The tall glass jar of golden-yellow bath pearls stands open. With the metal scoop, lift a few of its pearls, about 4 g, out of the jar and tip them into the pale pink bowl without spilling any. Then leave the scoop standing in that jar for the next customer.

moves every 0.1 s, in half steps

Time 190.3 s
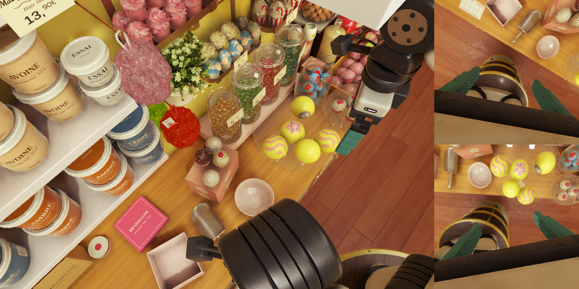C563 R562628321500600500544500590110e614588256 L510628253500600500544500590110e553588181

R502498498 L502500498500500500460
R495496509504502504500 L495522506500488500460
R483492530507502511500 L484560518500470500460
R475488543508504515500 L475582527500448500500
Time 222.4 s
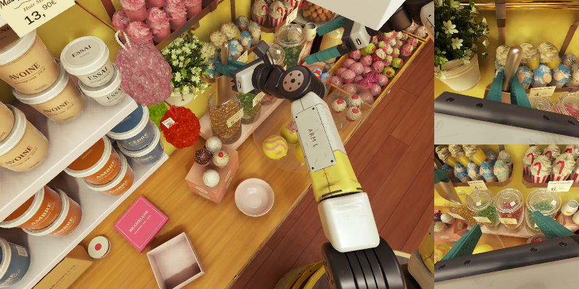C563 R559646401432567531541500591110e606599291 L493641383436539566576518563017e551626251

L490492483510496483500
hold
hold
L500500496
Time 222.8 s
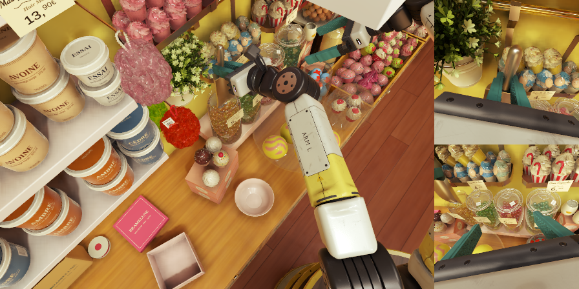C563 R560646401432567531541500591110e606599292 L491640382438541567576509564017e549625250

L500498496502500500500
hold
hold
hold
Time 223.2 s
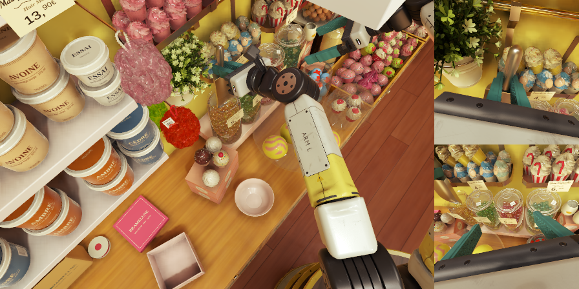C563 R559646401432567531541500591110e606599291 L491640382438541567576509565017e549625249

hold
hold
hold
L512500499497506512500
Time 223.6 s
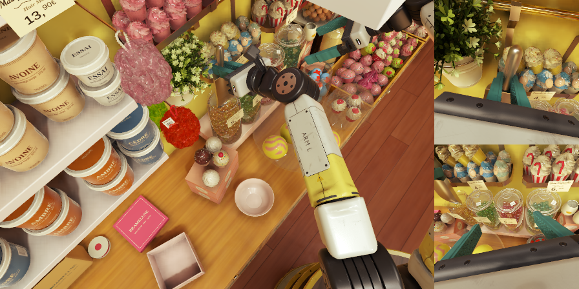C563 R559646401432567531541500591110e606599291 L491640382438541567576509565017e549625249

L522502502491510523500
L526500505491512525500
L524500505491512525500
L522500502491512525500
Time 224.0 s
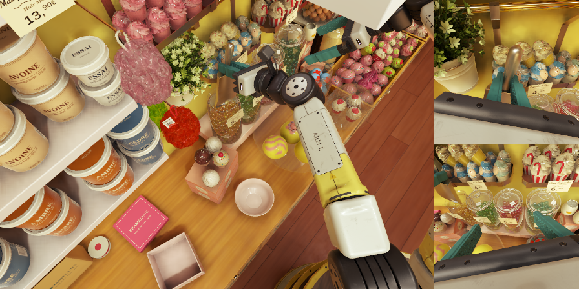C563 R560646401432567531541500591110e606599291 L496641384437534570578527557017e553622248

L524500503491512525500
L524502505491512525500
L521500506491508523500
L505496509489494507500
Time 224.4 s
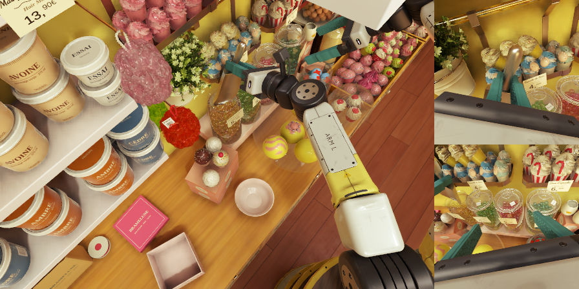C563 R560646401432567531541500591110e606599291 L501642386437527573575545547017e557621248

L487496507489482489500
L476500497498482478500
R500498496 L477496487509486475500
L480490482515490474500
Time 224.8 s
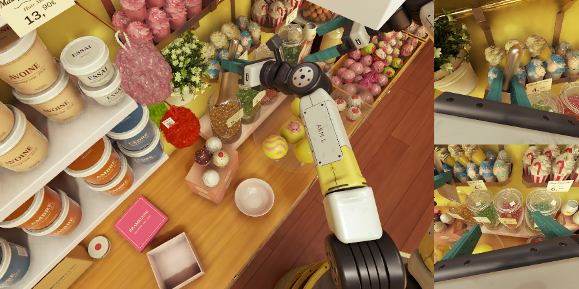C563 R559647401432567531541500591110e606599291 L497642386434538565575536556017e554632256

L480492478517492474500
L478494477519492474500
L482492480519494474500
L490494485512496483500
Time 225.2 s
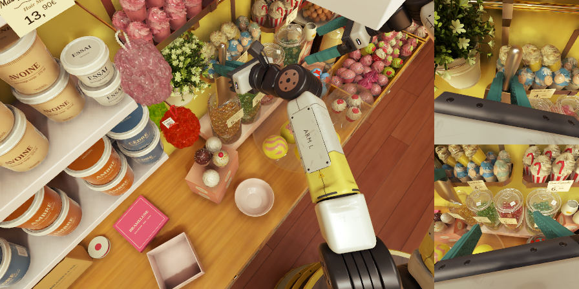C563 R560646401432567531541500591110e606599291 L492641383438542566576512564017e549627251

hold
hold
hold
hold
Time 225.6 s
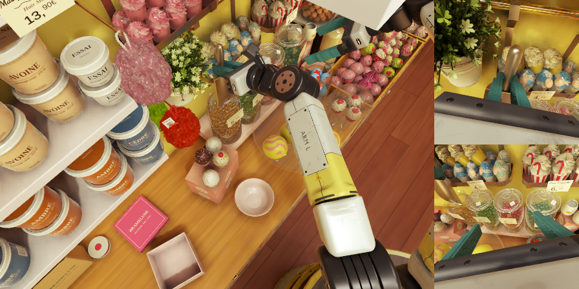C563 R560646401432567531541500591110e606599292 L491640382439542567576509564017e549626251

hold
hold
L498498496
hold
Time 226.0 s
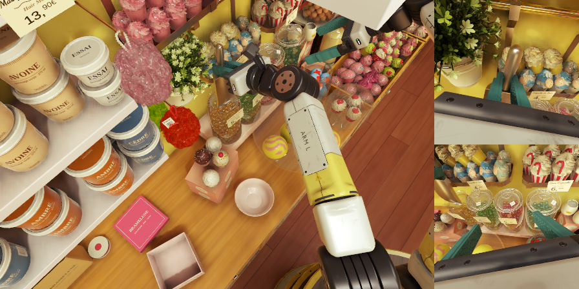C563 R560646401432567531541500591110e606599291 L491640382439542567576509564017e549626251

hold
hold
L503504490513500508500
L502516484527500513500
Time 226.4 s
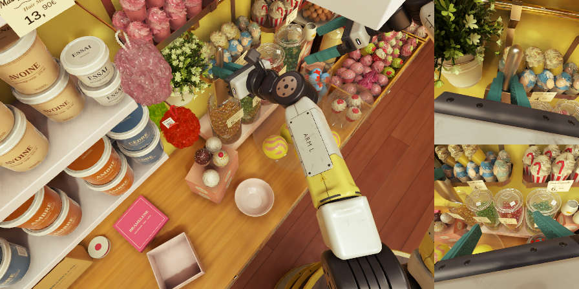C563 R559647401432567531541500591110e606599291 L491641381437535569575507565017e550623249

L504520480527502511500
L502522482523502511500
L500522484521500508500
L502522486517500506500e543508511
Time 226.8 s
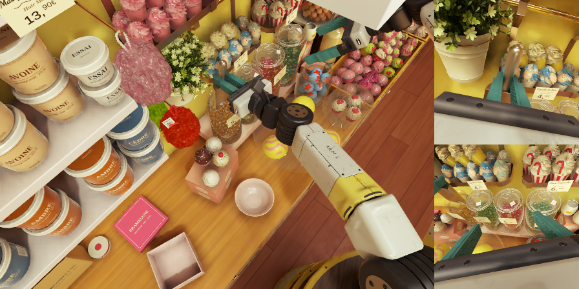C563 R560646401432567531541500591110e606599292 L491647379436518575576502565017e564617246

L499522490512500503500e519510512
L496522496502498500500
L498522502492498497500
L499516506485500494500
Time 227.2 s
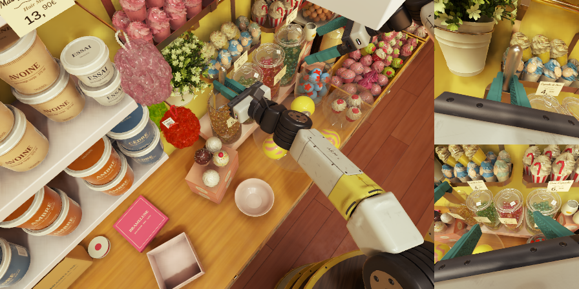C563 R560646401432567531541500591110e606599291 L491652379435519574576503565017e566619248

L499514506479500490500
L502510504477500487500
L502504502479500490500
L502498500485500492500
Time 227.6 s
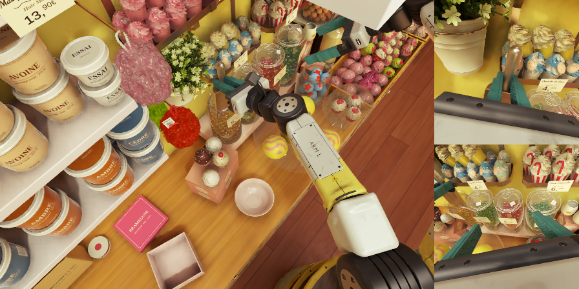C563 R559646401432567531541500591110e606599292 L490653381437534570576507565017e556620248

L502490498491500493500
L502482498494500495500
L502476498496500498500
L502472498496500500500
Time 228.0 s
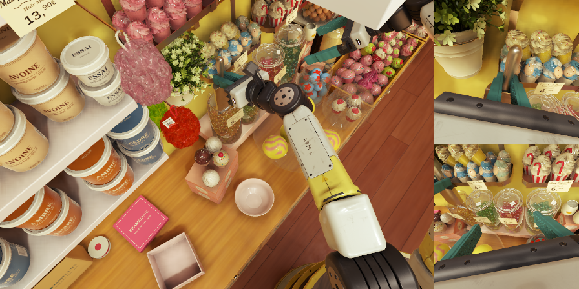C563 R560646401432567531541500591110e606599291 L491649382438539568576508564017e552622248

L502470498
L502470496498500500500
L504472496
L504472496500500498500
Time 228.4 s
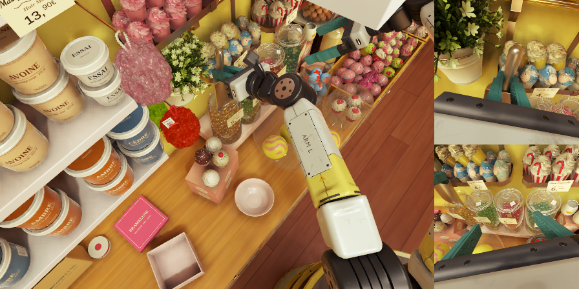C563 R559646401432567531541500591110e606599291 L491643382438540567576509564017e551624249

L505472494
L503478494498500500500
hold
hold
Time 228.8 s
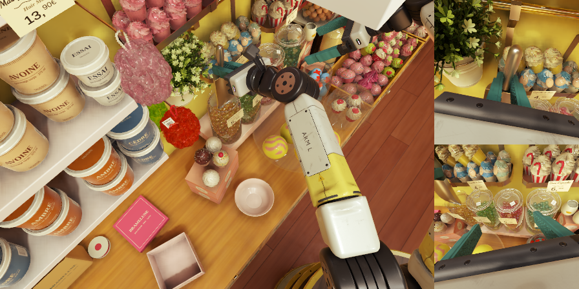C563 R560646401432567531541500591110e606599291 L491640382439542567576509564017e550625250

hold
hold
hold
hold
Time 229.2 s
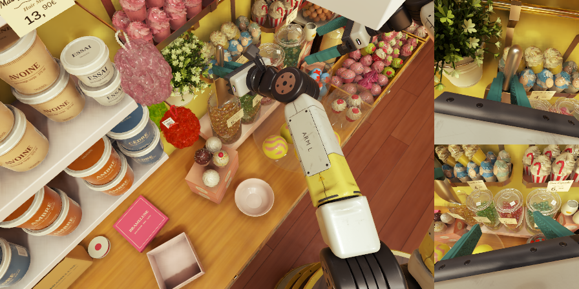C563 R560646401432567531541500591110e606599291 L491640382438542567576509564017e550625250

hold
hold
hold
L501506492513500508500
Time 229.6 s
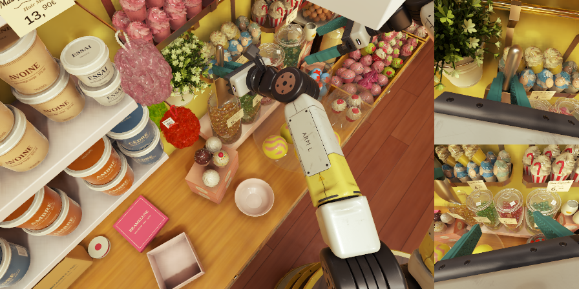C563 R559646401432567531541500591110e606599291 L491640382438540567576509565017e550625250

L502518486527502513500
L504522482527502511500
L502520482521502508500
L500516486517502508500e557504510
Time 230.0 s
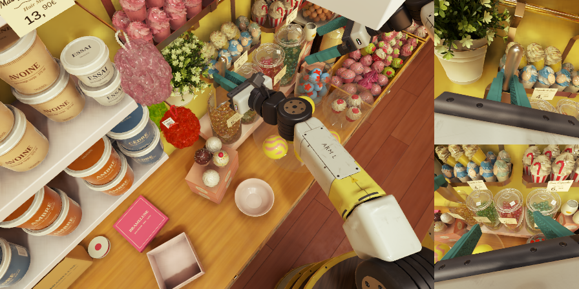C563 R560646401432567531541500591110e606599292 L491645379437521575577504564017e563617246

L500518486515500506500e541510511
L499524488513498506500e519510510
L499524494e505512511
L498522500498500500500e503514512
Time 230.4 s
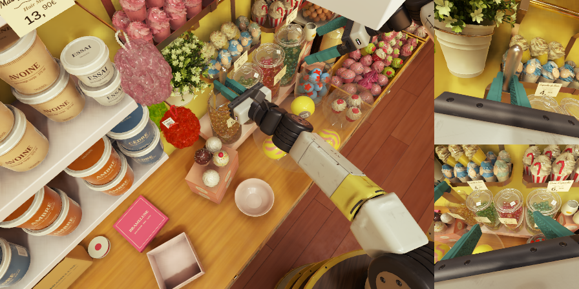C563 R559646401432567531541500591110e606599292 L491651378436514575576502564017e568619247

L498518502489500495500e499514512
L500516504483500492500e485510508
L500514504481500492500
L502510504481500490500
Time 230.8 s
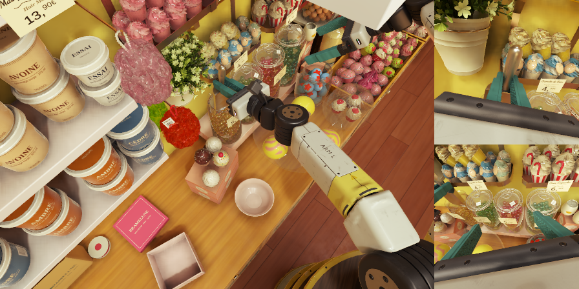C563 R560646401432567531541500591110e606599292 L490653380437526573576506564017e565620248

L502506500481500490500
L502500498483500490500
L502492496489500493500
L502486496492500495500
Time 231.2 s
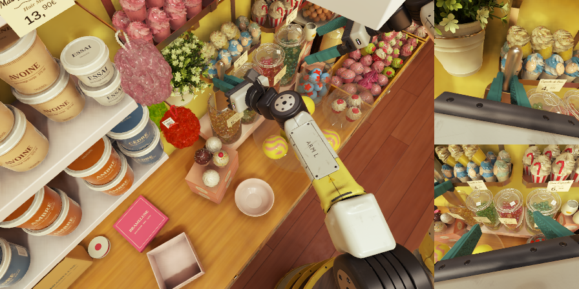C563 R559646401432567531541500591110e606599292 L490652381438536570577508564017e555621248

L504478498494500497500
L502474498
L502472498498500500500
L504470496
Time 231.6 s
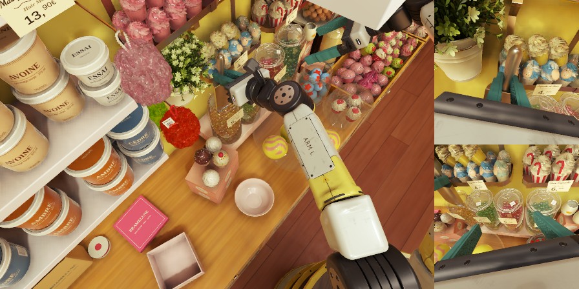C563 R559646401432567531541500591110e606599291 L491647381439538569577509563017e552622248

L504472496498500498500
L504472496
L503472494
L505476494500500500500
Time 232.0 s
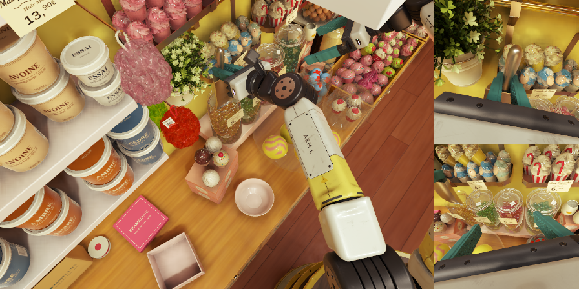C563 R559646401432567531541500591110e606599291 L491641381439540569577509563017e551622248

L502484496
hold
L500496496500500500500
hold
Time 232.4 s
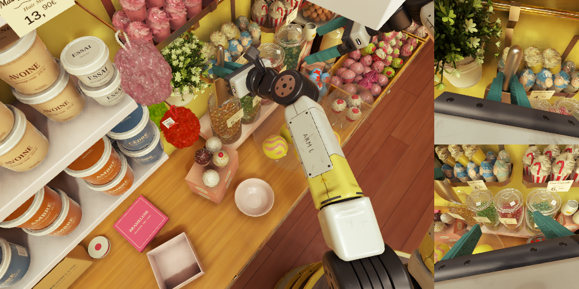C563 R559646401432567531541500591110e606599291 L491640381439540568577509563017e551623249

hold
hold
hold
hold
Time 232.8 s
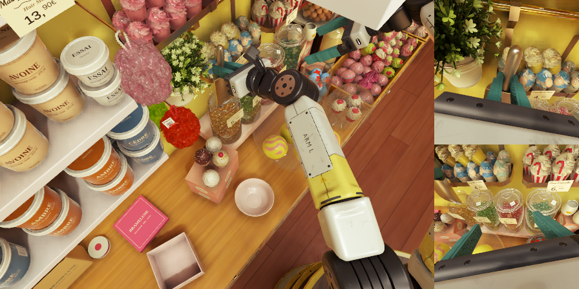C563 R560646401432567531541500591110e606599291 L491640381439540568577509563017e551623249

hold
L503508490513500506500
L502520486527500513500
L502522484525502513500
